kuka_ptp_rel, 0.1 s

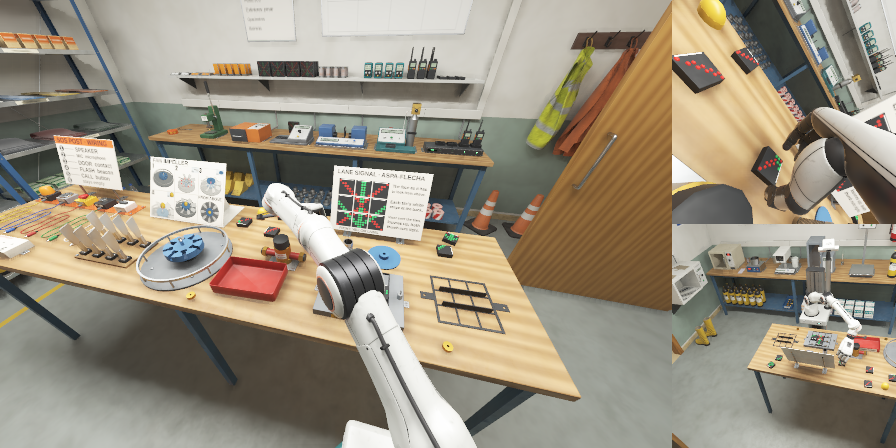R joints -43 54 47 -63 77 25, 727 434 51, 3 -34 -94, 100 6 1, 47, tips 21 19 176, 21 114 178, 9 61 105, -14 57 94, -31 55 85. Torso joints 453. Base. Camera 27 178 655, 79 18 -59, 23 -97 0

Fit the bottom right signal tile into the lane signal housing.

PTP_REL {A1 -0.03, A2 0.02, A3 1.07, A4 -0.36, A5 -1.34, A6 1.73}
GRIP(43.9)
SET_thumb({thumb_x -0.1, thumb_y 4.3, thumb_z 0.0})
SET_index({index_x 0.0, index_y -3.2, index_z 0.0})
